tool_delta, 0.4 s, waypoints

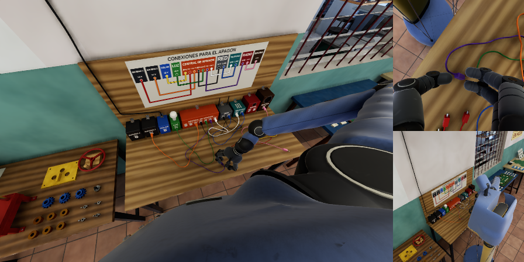R 171 830 331, -29 96 -2, -73 -21 65, 24, tips 0 -24 159, 15 23 160, -15 23 160. Base. Head -20 54. Camera 880, 0 81 58, 100 0 0

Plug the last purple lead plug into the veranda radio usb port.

R499498505524476496501t500500500i500500500m500501500 B500500500
